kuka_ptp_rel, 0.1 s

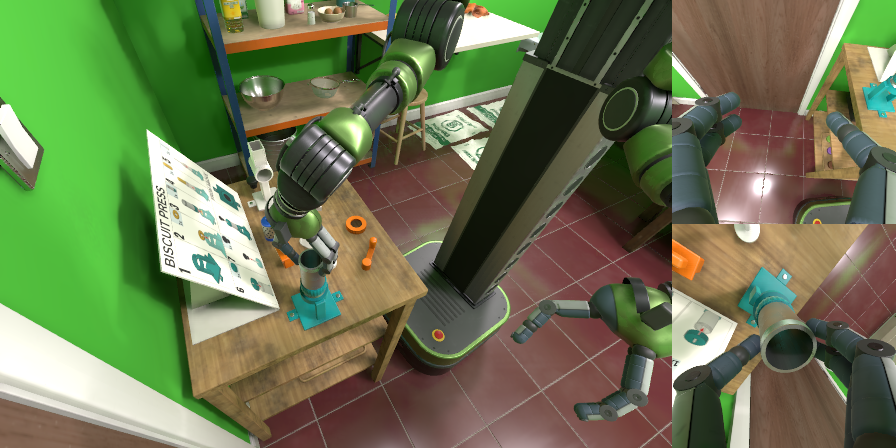R joints -26 31 55 -28 -81 -97, 607 5 181, -11 17 -98, -58 79 20, 40, tips 0 -28 145, 12 28 147, -12 29 147. L joints 51 -14 105 64 -102 19, 437 354 243, 81 -9 -57, -11 -99 0, 82, tips 0 50 146, 12 -49 147, -12 -49 147. Torso joints 817. Base. Camera 743 302 662, -35 -55 -76, -85 53 1

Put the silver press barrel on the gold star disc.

R: PTP_REL {A1 0.25, A2 1.34, A3 -2.31, A4 2.56, A5 -4.50, A6 11.17}
R: GRIP(24.2)
L: GRIP(82.5)
